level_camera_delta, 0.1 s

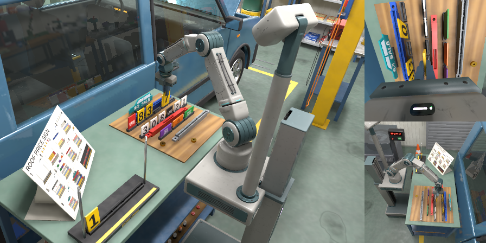R -8 881 1557, 8 99 13, 84 0 -54, 5. Base. Camera 1905, 5 56 82, 100 -9 0

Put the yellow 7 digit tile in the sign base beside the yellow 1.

R483498446499500500495 B500500500
